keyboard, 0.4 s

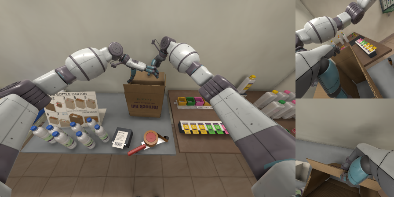R 11 436 698, -50 63 -59, 1 69 72, 0, tips 22 43 152, 32 61 155, 8 62 153. L -31 413 577, 23 97 -1, -97 23 3, 119, tips 23 45 129, 30 -160 130, 6 -160 131. Base. Head 0 46. Camera 1532, 0 72 70, 100 0 0

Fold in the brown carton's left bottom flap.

L> d27 f34 s1
